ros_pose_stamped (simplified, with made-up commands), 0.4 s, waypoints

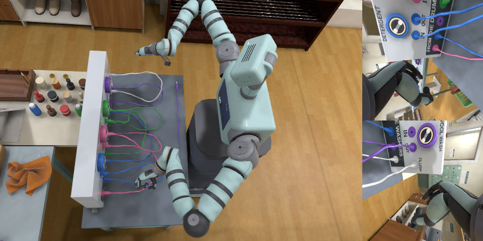R 427 -379 277, 11 -63 -77, 98 17 0, 14, tips 14 21 90, 14 58 91, 5 37 63. L 409 308 200, 1 66 -75, -100 1 0, 14, tips 14 -21 90, 14 -58 91, 6 -37 63. Base. Camera 411 527 1382, -13 -42 -90, -99 4 12
right_pose: {position: {x: 0.4272, y: -0.3789, z: 0.2770}, orientation: {x: 0.605, y: 0.720, z: -0.218, w: 0.262}}
right_gripper: {position: 0.0140}
right_thumb: {thumb_x: 0.0141, thumb_y: 0.0207, thumb_z: 0.0903}
right_index: {index_x: 0.0142, index_y: 0.0579, index_z: 0.0912}
right_middle: {middle_x: 0.0054, middle_y: 0.0366, middle_z: 0.0626}
left_pose: {position: {x: 0.4087, y: 0.3077, z: 0.1998}, orientation: {x: -0.658, y: 0.665, z: 0.248, w: 0.251}}
left_gripper: {position: 0.0143}
left_thumb: {thumb_x: 0.0144, thumb_y: -0.0207, thumb_z: 0.0903}
left_index: {index_x: 0.0141, index_y: -0.0582, index_z: 0.0915}
left_middle: {middle_x: 0.0056, middle_y: -0.0370, middle_z: 0.0628}
base: {forward: 0.0000, left: 0.0000, turn_left: 0.000}

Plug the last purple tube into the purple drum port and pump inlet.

right_pose: {position: {x: 0.3557, y: -0.3833, z: 0.1549}, orientation: {x: 0.650, y: 0.674, z: -0.246, w: 0.251}}
right_gripper: {position: 0.0142}
right_thumb: {thumb_x: 0.0141, thumb_y: 0.0206, thumb_z: 0.0903}
right_index: {index_x: 0.0142, index_y: 0.0578, index_z: 0.0912}
right_middle: {middle_x: 0.0055, middle_y: 0.0366, middle_z: 0.0627}
left_pose: {position: {x: 0.3333, y: 0.3400, z: 0.1211}, orientation: {x: -0.661, y: 0.663, z: 0.248, w: 0.248}}
left_index: {index_x: 0.0145, index_y: -0.0579, index_z: 0.0916}
left_middle: {middle_x: 0.0056, middle_y: -0.0370, middle_z: 0.0629}
base: {forward: 0.0000, left: 0.0003, turn_left: 0.000}
